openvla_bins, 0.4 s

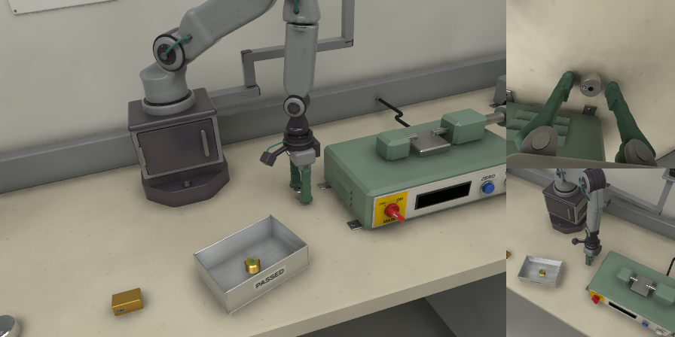R 113 48 941, 10 84 53, -26 -49 83, 53. Camera 1427, -10 -85 -52

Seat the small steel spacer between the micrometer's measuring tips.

128 128 128 128 128 128 1
